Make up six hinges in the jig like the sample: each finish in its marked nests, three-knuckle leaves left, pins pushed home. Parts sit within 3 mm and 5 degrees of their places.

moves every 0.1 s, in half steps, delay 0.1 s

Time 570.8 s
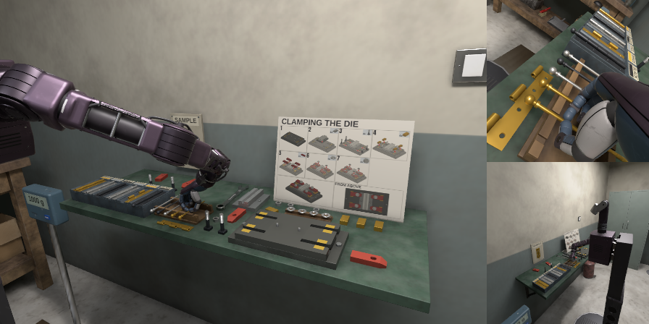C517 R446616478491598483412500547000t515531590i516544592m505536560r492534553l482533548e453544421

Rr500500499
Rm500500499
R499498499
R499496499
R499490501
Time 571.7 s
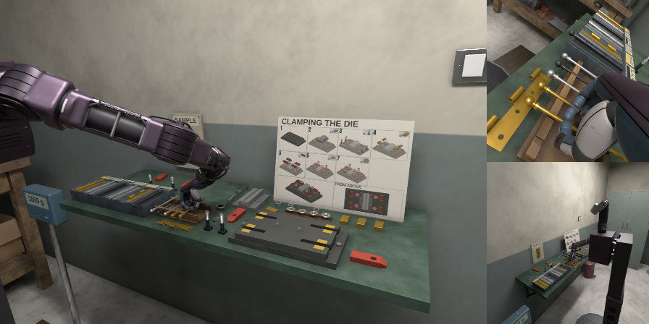C517 R446614478491598483412500547000t514531590i516544592m506536558r492534552l482533547e454543420

R475464504
R452462511
R427464517
R402472521
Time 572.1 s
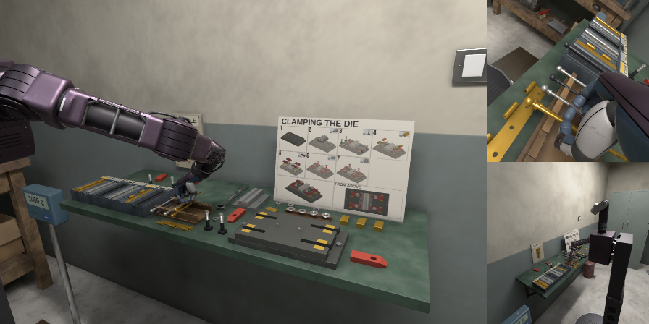C517 R442607479491598483412500547000t514531590i516544592m506536558r492534552l482533547e455541418

R388482525e499500513
R379490525
R378496526
R378500526
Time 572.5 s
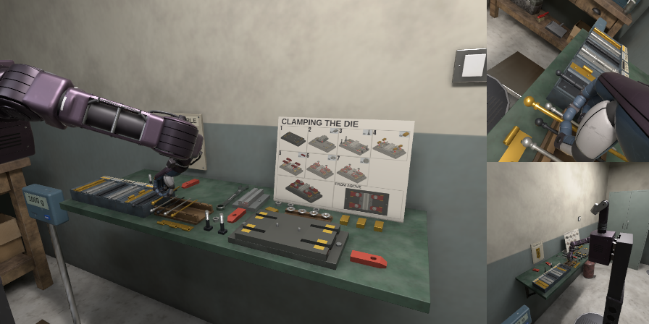C517 R422603483492598483412501547000t514531590i516544592m506536558r492534552l482533547e455541420

R378500526
R378500526499502501500
R378498526
R379500525
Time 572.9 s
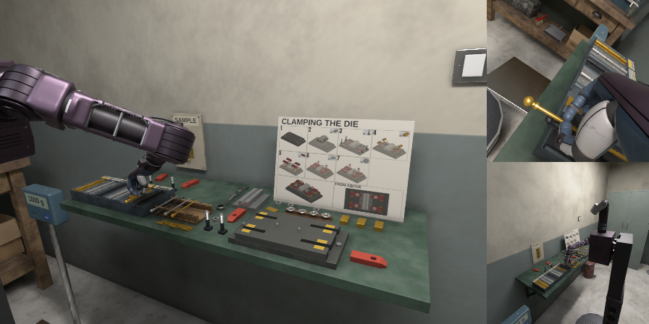C517 R399603488491598483412501548000t514531590i516544592m506536558r492534552l482533547e451546429

R378500526e459526565
R379500525
R381498526
R378500526
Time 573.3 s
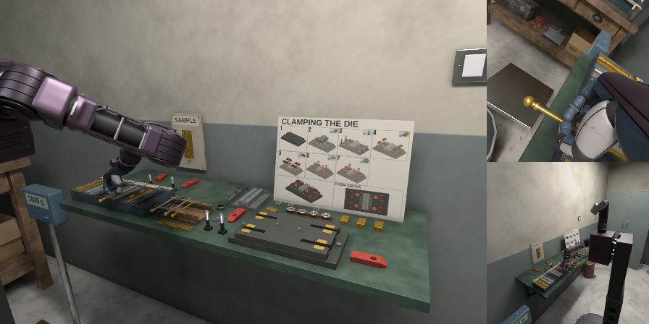C517 R376604493491598482412501548000t514531590i516544592m506536558r492534552l482533547e443552441

R378500526
R378500526
R379500525
R379500525
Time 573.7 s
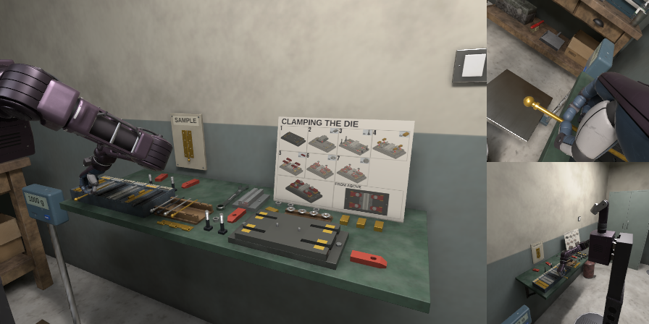C517 R353604498491598482412501548000t514531590i516544592m506536558r492534552l482533547e429558454

R379500525
R385504525
R391510522500500500500
R409516519
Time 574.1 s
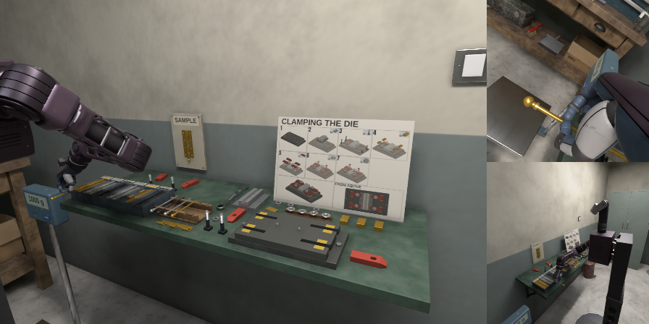C517 R330604502491598482412501548000t514531590i516544592m506536558r492534552l482533547e411561464

R430520514
R455524510
R475524504
R489518500
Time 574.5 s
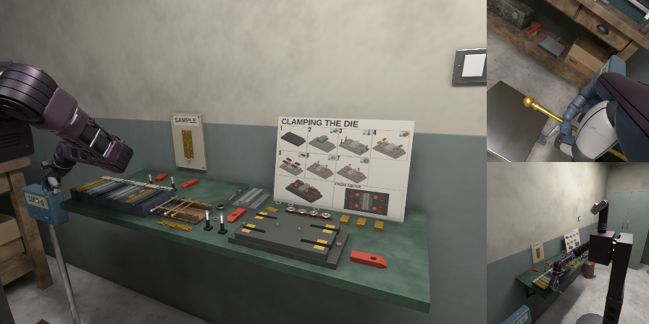C517 R316608505491598481412501548000t514531590i516544592m506536558r492534552l482533547e397562468

hold
hold
hold
hold
R501500501499500501500
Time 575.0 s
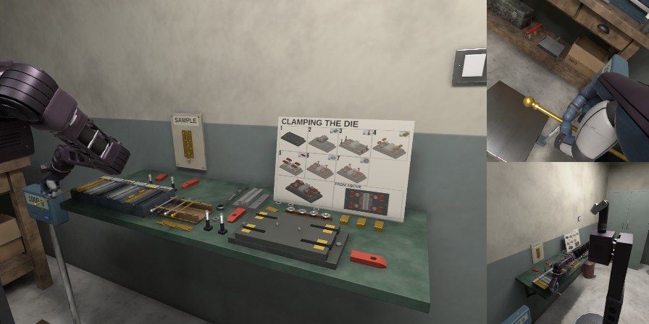C517 R314610506491598482412501548000t514531590i516544592m506536558r492534552l482533547e395563468

R504500504497500503500
R510500507496500504500e510490507
R510498507496500504500e512486511
R509500508494500503500e510484512
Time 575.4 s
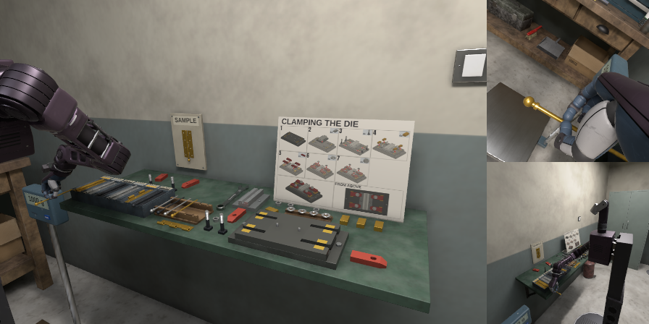C517 R315610506489597480412500548000t514531590i516544592m506536558r492534552l482533547e396563468

R506502508494500503500e505488510
R503504508e500492508
R499504507e497496503
R499506507e496498502
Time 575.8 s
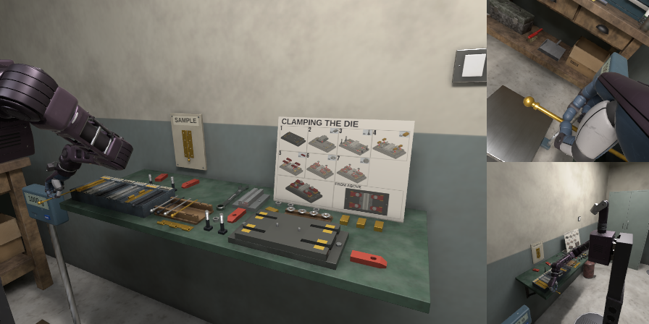C517 R317611508487596477412500548000t514531590i516544592m506536558r492534552l482533547e397560470

R497504506
R500504506
R500500506
R503500506
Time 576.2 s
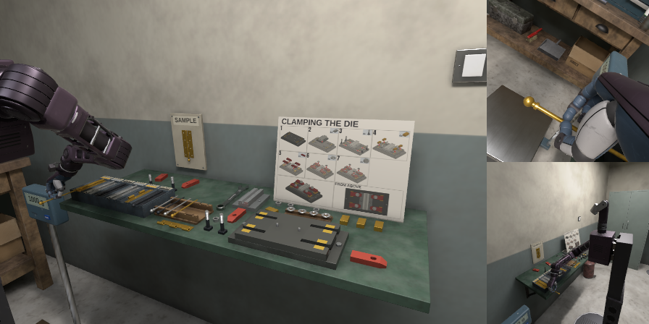C517 R316611509487596477412500548000t514531590i516544592m506536558r492534552l482533547e396560470

R503498506
hold
R501500501
hold
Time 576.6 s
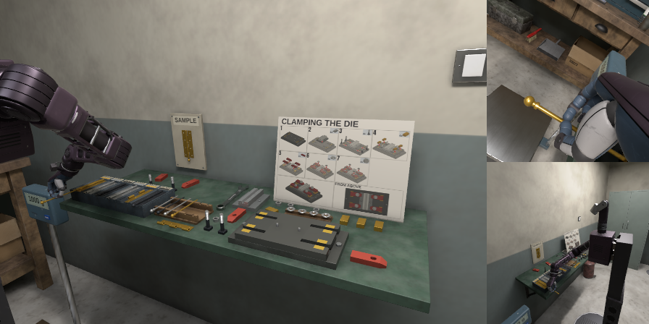C517 R317611510487596477412500548000t515531590i516544592m506536558r492534552l482533547e396560471

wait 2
R500500503
R505500507
R508498512
R509498517
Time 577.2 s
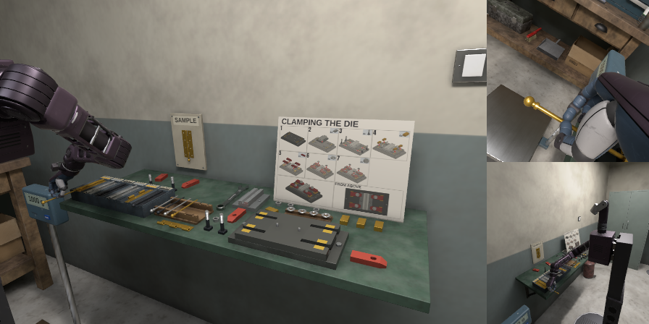C517 R318611511487596477412500548000t515531590i516544592m506536558r492534552l482533547e396560471

R512500522
R515500528
R517500529
R515498530
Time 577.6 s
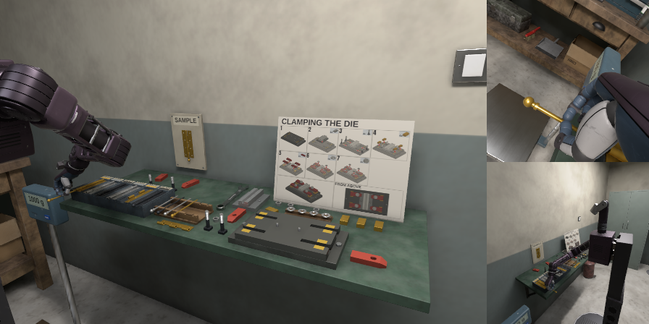C517 R320611516487596477412500548000t515531590i516544592m506536558r492534552l482533547e395559472

R515498528
R514498526e496484513
R512500519e499482513
R509500517e499484510
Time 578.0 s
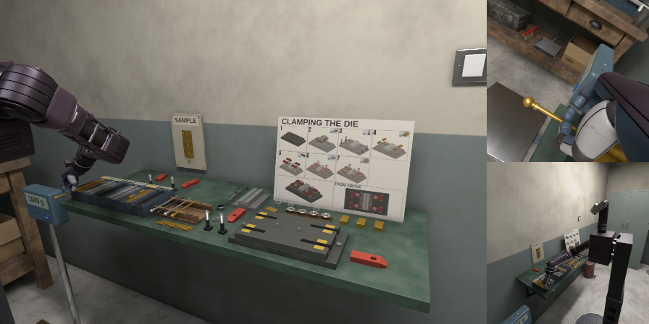C517 R323611521487596477412500548000t515531590i516544592m506536558r492534552l482533547e394557473

Re500490506
hold
hold
hold
